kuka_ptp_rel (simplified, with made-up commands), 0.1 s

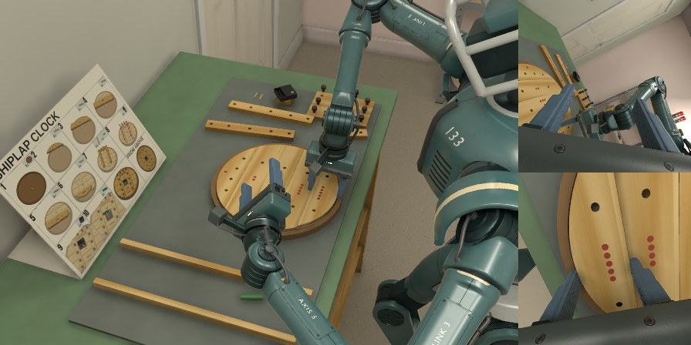R joints 106 31 -128 124 -100 59 8, 354 -123 42, 8 0 -100, 99 -9 8, 60. L joints 39 61 -42 114 -34 35 -23, 454 110 270, 26 -97 0, -62 -16 77, 73. Torso joints 411. Base. Camera 244 915 1054, 19 -71 -68, -97 -24 -1

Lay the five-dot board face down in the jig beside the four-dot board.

R: PTP_REL {A1 -0.02, A2 -0.03, A3 0.02, A4 -0.03, A5 0.05, A6 0.02, A7 -0.01}
R: GRIP(75.0)
